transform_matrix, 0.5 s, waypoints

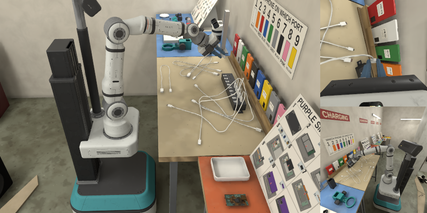R 624 171 127, 78 9 -62, 63 -12 77, 15. Base. Camera 280 -1175 772, 1 81 -59, 100 -2 -1
matrix: 0.002 0.629 0.778 0.624 0.989 -0.116 0.091 0.171 0.147 0.769 -0.622 0.127; gripper: 0.015
base: 0.000 0.000 0.000

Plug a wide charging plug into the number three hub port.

matrix: 0.401 0.510 0.761 0.625 0.766 -0.642 0.027 0.132 0.502 0.573 -0.648 0.129; gripper: 0.000
